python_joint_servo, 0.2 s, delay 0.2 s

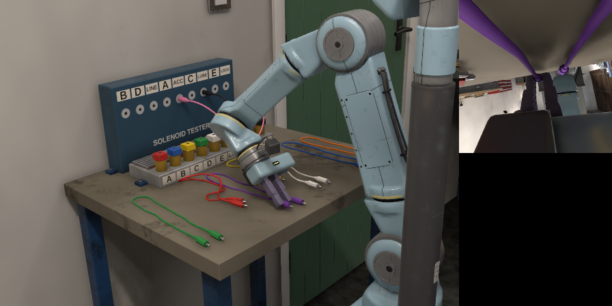R joints -5 12 5 121 -28 112 -27, 305 69 21, -71 5 -70, -6 -100 -1, 11. Torso joints 295. Camera -374 836 504, 69 -64 -34, -70 -72 -5
arm.servo_j([-0.086, 0.206, 0.081, 2.104, -0.489, 1.960, -0.468])
arm.gripper.move(0.011)
torso.move(0.295)

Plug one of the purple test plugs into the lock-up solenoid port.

arm.servo_j([-0.022, 0.047, 0.081, 2.030, -0.582, 1.962, -0.799])
arm.gripper.move(0.000)
